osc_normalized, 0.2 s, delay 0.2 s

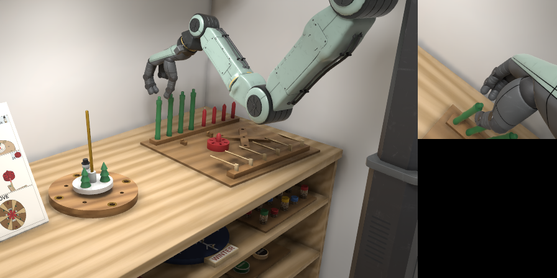R 765 -41 185, 6 0 -100, 98 20 6, 34, tips 20 30 148, 31 83 150, 8 82 150, -13 48 80. Base. Camera -594 1101 726, 66 -66 -36, -69 -72 7

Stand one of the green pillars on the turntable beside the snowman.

[-0.002, 0.000, -0.108, 0.000, 0.000, 0.000, 0.62, 0.000, 0.010, 0.000, 0.000, -0.019, 0.000, 0.000, -0.019, 0.001, 0.000, 0.000, 0.000, 0.000, 0.000, 0.000]
